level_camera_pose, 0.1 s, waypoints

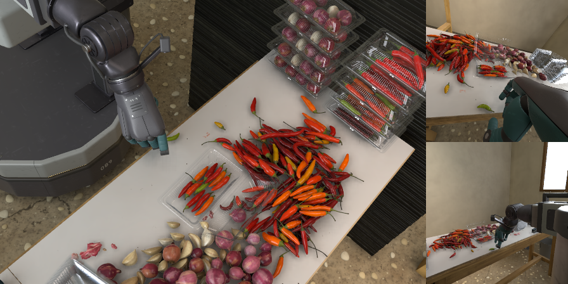R -38 778 486, 22 96 19, 30 12 -95, 22, tips 16 20 105, 16 76 105, 6 36 87, -9 31 78, -18 32 71. Camera 1423, 7 85 52, 100 -8 0
R490694371522596519530512405022t500500500i500500500m500500500r500500500l500500500

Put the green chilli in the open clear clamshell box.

R491695371523595519529512405022t500501499i500499500r500500499l501500500
